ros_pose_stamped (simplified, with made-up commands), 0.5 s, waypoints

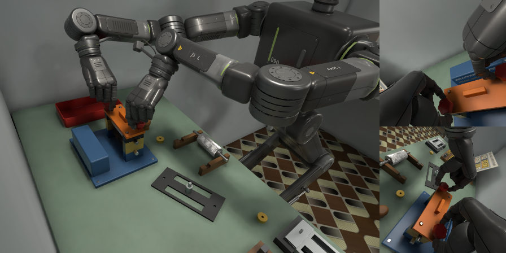R 606 -158 141, 0 0 -100, -20 98 0, 17, tips 15 25 124, 16 69 126, 7 45 63, -10 42 56, -22 41 51. L 548 -42 141, 2 0 -100, -87 -49 -1, 18, tips 12 -23 124, 15 -67 126, 7 -45 63, -9 -41 57, -22 -41 52. Base. Camera 725 467 544, -45 -66 -60, -87 47 14
right_pose: {position: {x: 0.6058, y: -0.1583, z: 0.1411}, orientation: {x: 0.099, y: -0.995, z: 0.001, w: 0.001}}
right_gripper: {position: 0.0169}
right_thumb: {thumb_x: 0.0146, thumb_y: 0.0252, thumb_z: 0.1245}
right_index: {index_x: 0.0158, index_y: 0.0692, index_z: 0.1257}
right_middle: {middle_x: 0.0065, middle_y: 0.0449, middle_z: 0.0631}
right_ring: {ring_x: -0.0100, ring_y: 0.0424, ring_z: 0.0561}
right_little: {little_x: -0.0217, little_y: 0.0414, little_z: 0.0510}
left_pose: {position: {x: 0.5475, y: -0.0423, z: 0.1414}, orientation: {x: -0.864, y: 0.503, z: -0.008, w: 0.002}}
left_gripper: {position: 0.0181}
left_thumb: {thumb_x: 0.0125, thumb_y: -0.0230, thumb_z: 0.1244}
left_index: {index_x: 0.0151, index_y: -0.0671, index_z: 0.1259}
left_middle: {middle_x: 0.0068, middle_y: -0.0451, middle_z: 0.0627}
left_ring: {ring_x: -0.0093, ring_y: -0.0411, ring_z: 0.0569}
left_little: {little_x: -0.0222, little_y: -0.0408, little_z: 0.0515}
base: {forward: 0.0000, left: 0.0000, turn_left: 0.000}

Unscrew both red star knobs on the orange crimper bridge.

right_pose: {position: {x: 0.6042, y: -0.1587, z: 0.1412}, orientation: {x: -0.362, y: -0.932, z: 0.000, w: 0.000}}
right_gripper: {position: 0.0237}
right_thumb: {thumb_x: 0.0153, thumb_y: 0.0203, thumb_z: 0.1244}
right_index: {index_x: 0.0152, index_y: 0.0748, index_z: 0.1257}
right_middle: {middle_x: 0.0065, middle_y: 0.0428, middle_z: 0.0710}
right_ring: {ring_x: -0.0100, ring_y: 0.0402, ring_z: 0.0609}
right_little: {little_x: -0.0217, little_y: 0.0404, little_z: 0.0540}
left_pose: {position: {x: 0.5469, y: -0.0430, z: 0.1409}, orientation: {x: -0.542, y: 0.840, z: -0.002, w: 0.000}}
left_gripper: {position: 0.0257}
left_thumb: {thumb_x: 0.0145, thumb_y: -0.0191, thumb_z: 0.1244}
left_index: {index_x: 0.0157, index_y: -0.0737, index_z: 0.1259}
left_middle: {middle_x: 0.0068, middle_y: -0.0445, middle_z: 0.0691}
left_ring: {ring_x: -0.0102, ring_y: -0.0409, ring_z: 0.0622}
left_little: {little_x: -0.0212, little_y: -0.0397, little_z: 0.0541}
base: {forward: -0.0001, left: 0.0000, turn_left: 0.000}
